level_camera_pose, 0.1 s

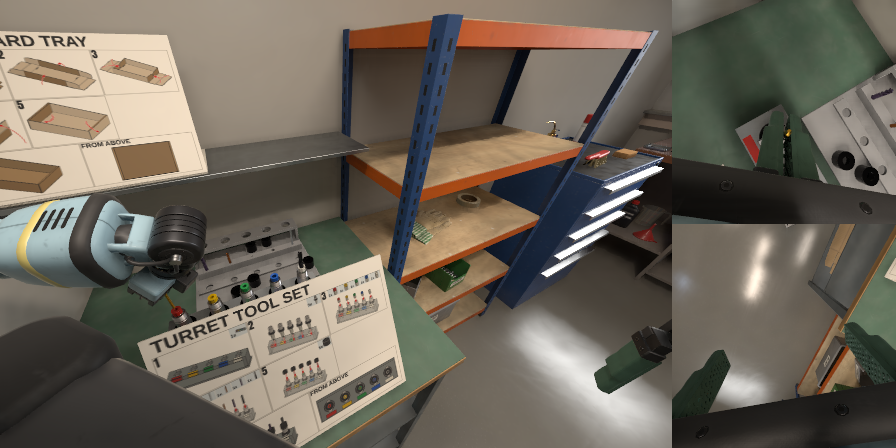R 361 302 87, -1 100 0, -87 -1 50, 110. L -353 392 313, -57 81 15, 26 0 97, 4. Base. Camera 605, 0 58 81, 100 0 0
R590575272499600500413499550110 L412598328443581515526500597004 B500500500

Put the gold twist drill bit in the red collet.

L412600328443581515526500597000
